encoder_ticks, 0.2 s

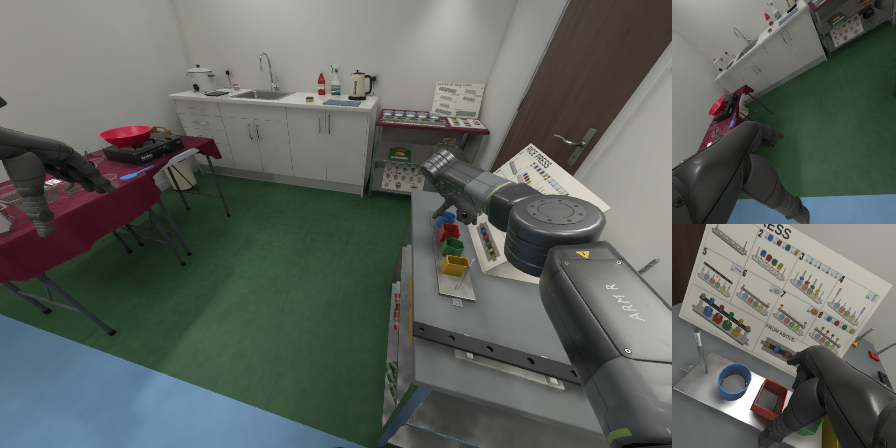R joints 99 24 -109 32 -112 91 -57, 666 -447 98, 21 -8 -98, -35 -94 0, 72, tips 15 -12 123, 15 106 123, 6 44 75, -10 41 66, -22 39 59. L joints 97 67 -49 103 79 -100 30, 472 370 324, 0 0 -100, -100 0 0, 96, tips 15 12 123, 21 -106 124, 4 -106 125, -13 -107 122, -28 -104 102. Torso joints 228. Base. Head -6 33. Camera 135 -8 527, 78 -8 -62, -10 -100 1
3176,2325,808,2409,779,3086,1398,72,15,-12,123,15,106,123,6,44,75,-10,41,66,-22,39,59,3152,2808,1493,3221,2942,907,2393,96,15,12,123,21,-106,124,4,-106,125,-13,-107,122,-28,-104,102,228,0,0,2048,1985,2418

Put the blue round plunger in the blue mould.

3183,2325,808,2409,780,3091,1383,70,15,-9,124,15,103,125,6,44,75,-10,41,67,-21,39,59,3152,2808,1493,3221,2942,907,2393,96,15,12,123,21,-106,124,4,-106,125,-13,-107,122,-28,-104,102,228,0,0,2048,1985,2418
